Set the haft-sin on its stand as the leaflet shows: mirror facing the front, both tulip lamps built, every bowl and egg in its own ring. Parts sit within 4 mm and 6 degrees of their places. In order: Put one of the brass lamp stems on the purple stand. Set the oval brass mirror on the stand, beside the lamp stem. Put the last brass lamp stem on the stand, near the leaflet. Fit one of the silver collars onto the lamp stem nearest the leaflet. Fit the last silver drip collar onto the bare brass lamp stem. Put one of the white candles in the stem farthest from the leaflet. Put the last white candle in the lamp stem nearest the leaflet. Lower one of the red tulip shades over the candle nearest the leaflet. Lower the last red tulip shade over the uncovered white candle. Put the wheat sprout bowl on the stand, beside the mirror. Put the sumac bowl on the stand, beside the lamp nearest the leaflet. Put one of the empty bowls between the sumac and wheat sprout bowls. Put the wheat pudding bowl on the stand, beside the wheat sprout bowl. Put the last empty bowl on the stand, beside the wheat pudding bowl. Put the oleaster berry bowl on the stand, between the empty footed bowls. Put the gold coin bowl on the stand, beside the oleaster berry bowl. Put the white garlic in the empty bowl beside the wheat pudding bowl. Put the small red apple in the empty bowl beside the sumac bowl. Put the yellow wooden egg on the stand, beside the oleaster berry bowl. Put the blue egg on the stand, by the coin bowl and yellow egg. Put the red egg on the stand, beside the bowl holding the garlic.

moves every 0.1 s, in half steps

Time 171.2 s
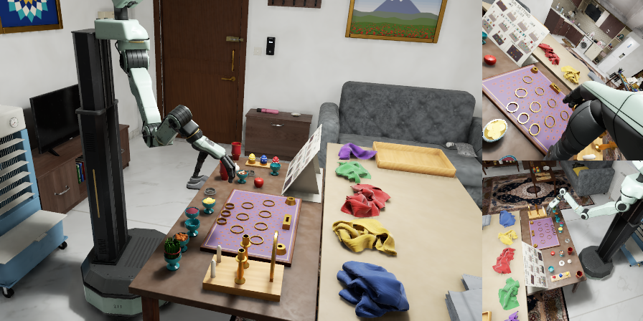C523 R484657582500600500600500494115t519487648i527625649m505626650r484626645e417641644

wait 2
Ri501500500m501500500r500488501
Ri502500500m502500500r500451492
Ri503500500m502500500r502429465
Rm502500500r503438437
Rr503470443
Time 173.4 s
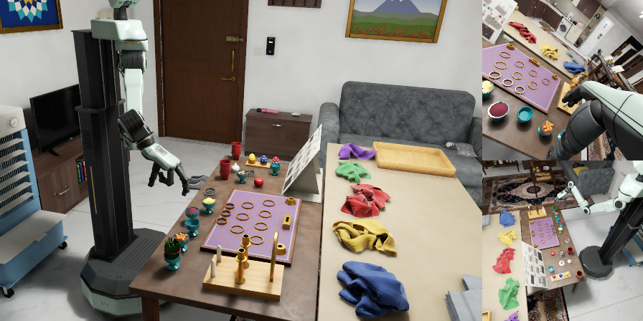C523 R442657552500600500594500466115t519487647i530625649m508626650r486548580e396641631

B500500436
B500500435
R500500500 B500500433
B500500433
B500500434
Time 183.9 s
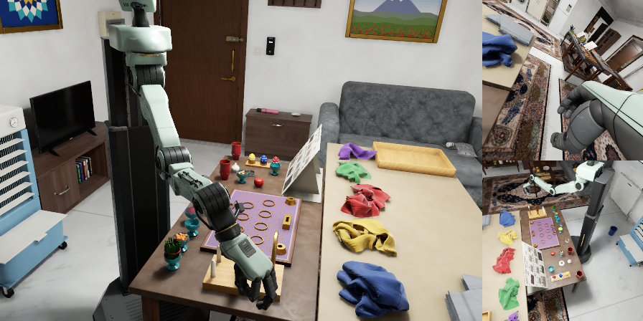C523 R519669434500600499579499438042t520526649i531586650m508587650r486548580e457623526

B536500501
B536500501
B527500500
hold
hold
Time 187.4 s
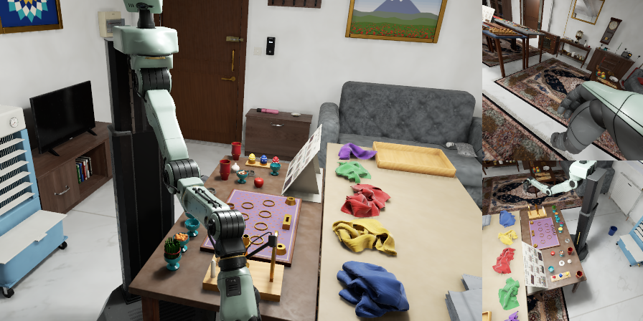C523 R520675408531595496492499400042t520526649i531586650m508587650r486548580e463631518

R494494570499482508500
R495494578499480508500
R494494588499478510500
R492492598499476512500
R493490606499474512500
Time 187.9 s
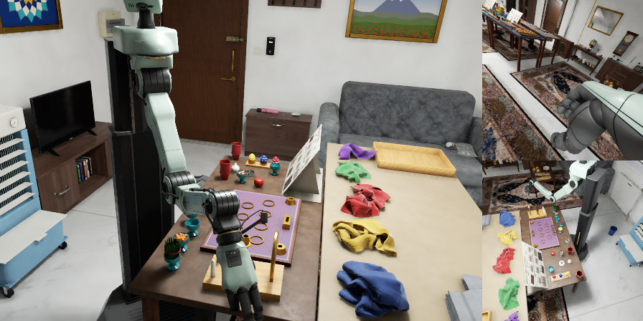C523 R518673431523597498511496401042t520526649i531586650m508587650r486548580e459648534

R493492610499472512500
R493492610499472512500
R493492608501472512500
R491492608501472512500
R493492610501472512500
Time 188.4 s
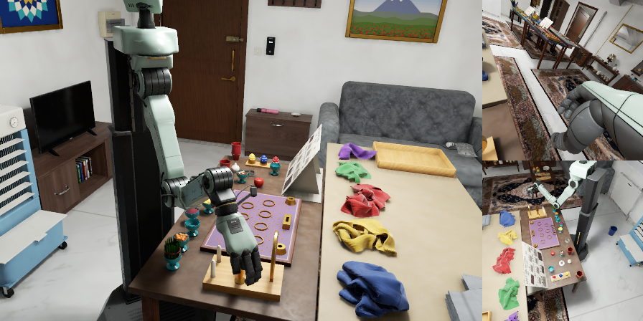C523 R515670462513599500536495407042t520526649i531586650m508587650r486548580e454661551

R493494610501474514500
R493498608501474514500
R493502606501474512500
R495510586501478510500
R495520558501484506500
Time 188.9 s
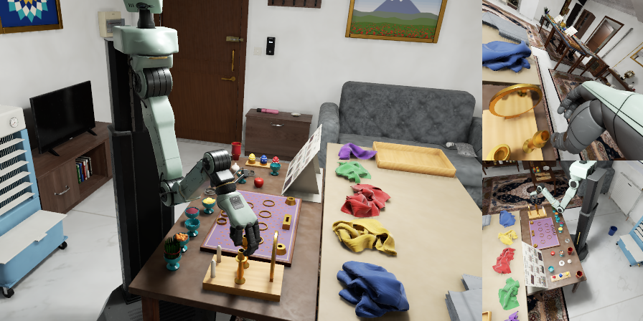C523 R513670490502600499556498417042t520526649i531586650m508587650r486548580e449667565

R497518530502492504500
R499508510
hold
hold
R500502500
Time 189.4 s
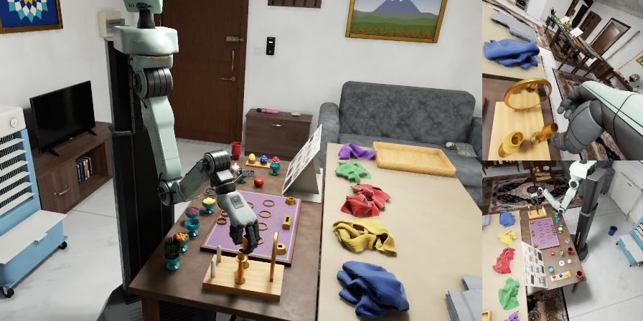C523 R512672494500600499559500419042t520526649i531586650m508587650r486548580e448669568

R500518504
R499534506
R499542506500498500500
R500540504
R500524500
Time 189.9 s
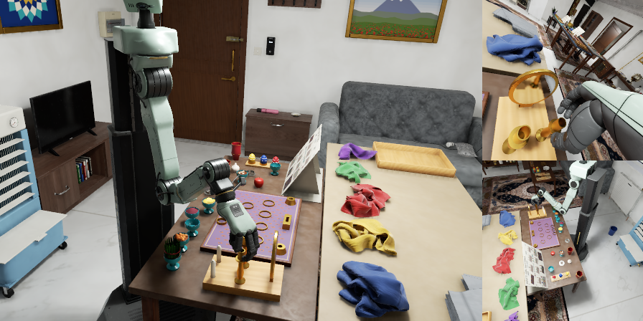C523 R512681495500600500560500420042t520526649i531586650m508587650r486548580e445670572

hold
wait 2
Rt500504500i500497500m500497500
Rt500505500i500495500m500495500
Rt500505500i500495500
Rt500504500i500495500m500495500
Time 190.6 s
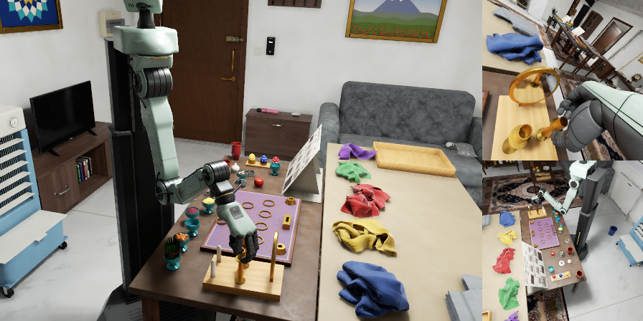C523 R512682495500600500560500420033t520530649i531582650m508583650r486548580e444670573

Rt500504500i500495500m500495500
Rt500504500i500495500m500495500
Rt500504500i500495500m500495500
Rt500504500i500495500m500495500
Rt500504500i500495500m500495500
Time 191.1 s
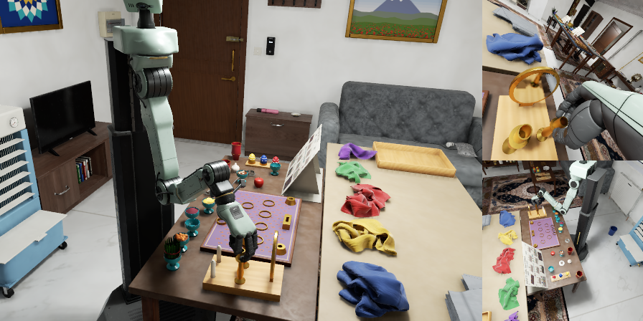C523 R512682495500600500560500420020t520536649i531575650m508575650r486548580e444670573

Rt500504500i500495500m500495500
Rt499500500i500495500m500495500
Rt500505499i500498499m500498499r500500499
Rt501513496i499496498m499496497r500500497
Rt502521493i498494497m499494496r500500496
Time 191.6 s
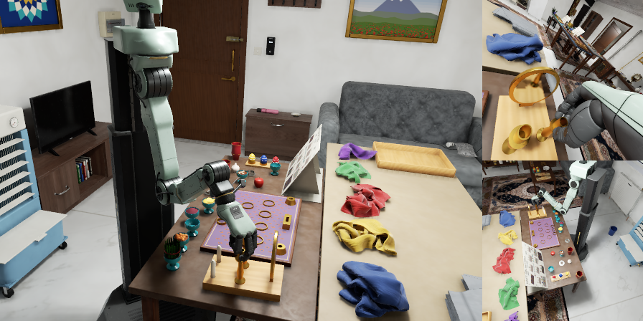C523 R512682495500600500560500420015t520537649i531571650m508572650r486548579e444670573

Ri498492497m499492496
Ri498490497m500491497r500500497
Rt501517495r500500497
Rr500500497
Rr500501497
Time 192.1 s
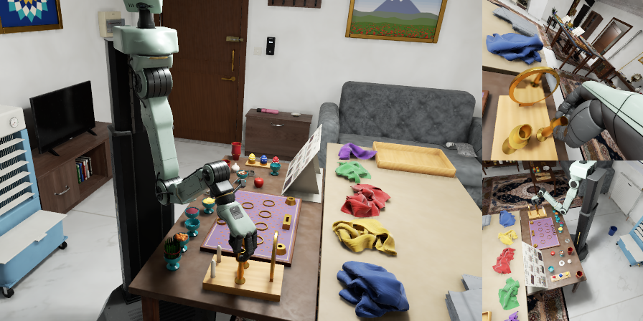C523 R512682495500600500560500420013t520539648i531572650m508572650r486548574e444670573

R500490500r500501497
R500470502
R502444502r500501497
R506418504
R523410514500494500500
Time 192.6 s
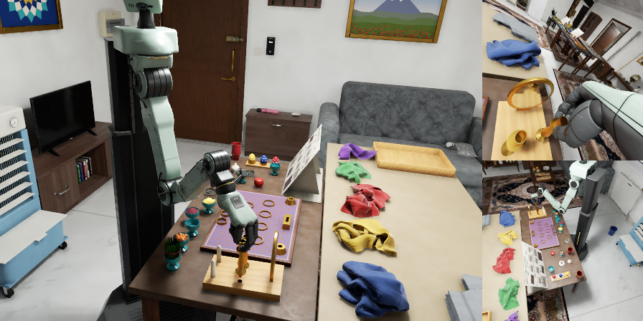C523 R513670495500600499560499420013t520539648i531571650m508572650r486550569e449668568

R548420530502488500500r500501498
R562438547502482502500
R565456566500478500500
R555474581500478500500
R540488592502478500500
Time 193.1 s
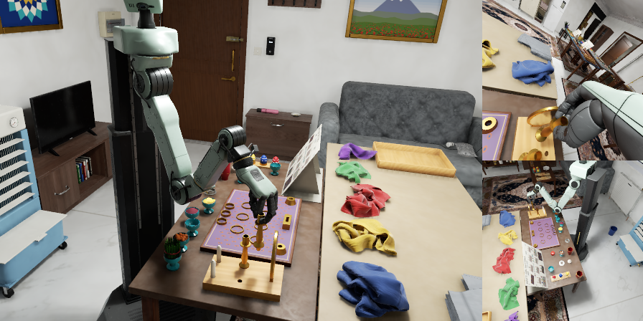C523 R528655510500600499572500431013t520539648i531571650m508572650r486551567e461664564

R538496598502476500500
R542498594502476498500
R553504585502476498500
R564516572502474500500
R564534554502474500500
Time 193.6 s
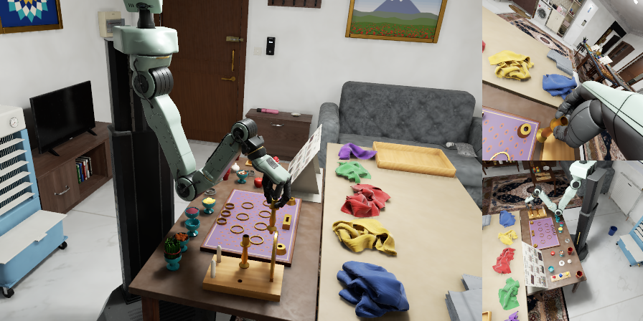C523 R541656535500600500587500450013t520539648i531571650m508572650r486551567e465665573

R550554530500478498500
R531562515500486498500
R512556505
R502538500
R500516500500500498500
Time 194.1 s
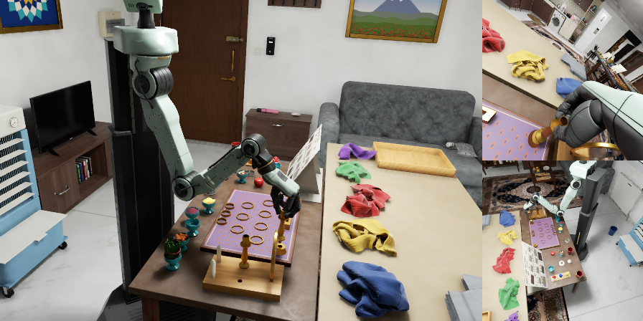C523 R549670539500600500592500460013t520539648i531571650m508572650r486551567e460667577

hold
hold
R498500498
hold
hold
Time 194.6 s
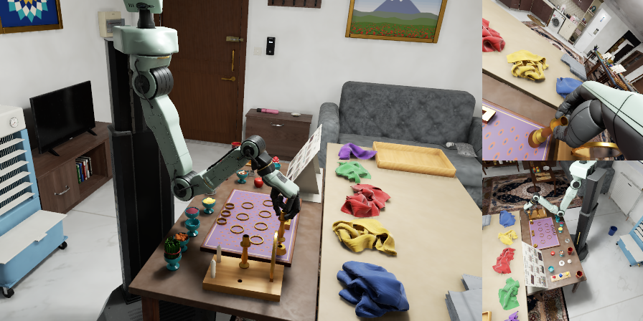C523 R549671539500600500592500460013t520539648i531571650m508572650r486551567e460667577

hold
R500500502500500498500
R498502502496500496500
R496506500
R498508500
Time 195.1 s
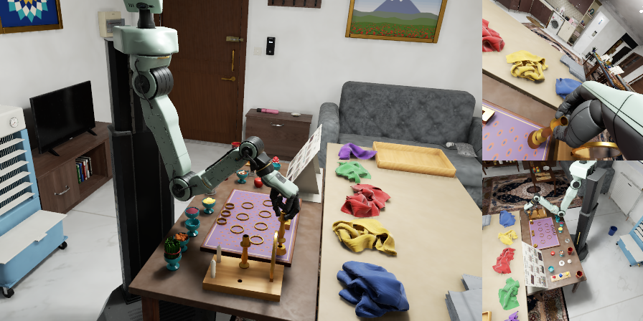C523 R549672539502600498592497460013t520539648i531571650m508572650r486551567e458668578

R500510500
R500510500
R500510500
R500510500
R500510500
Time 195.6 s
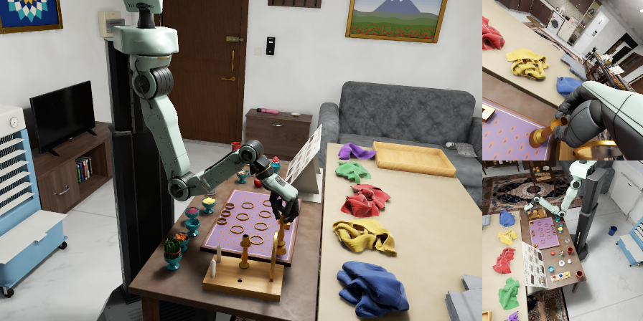C523 R549675539502600498592498460013t520539648i531571650m508572650r486551567e456669579

R500510500
R500510500
R498510502
R498510502
R500506500
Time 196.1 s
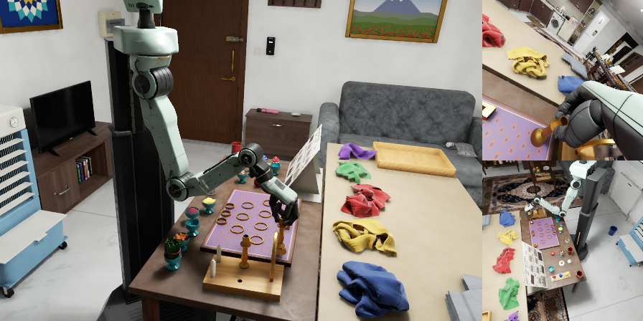C523 R549678540502600498592498460013t520539648i531571650m508572650r486551567e454669580

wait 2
R500504500t501512496i499493497m499494497
Rt500504499i500498499m500498499
Rt500499500i500501500m500501500
R500502500
Rt500499500i500501500m500501500
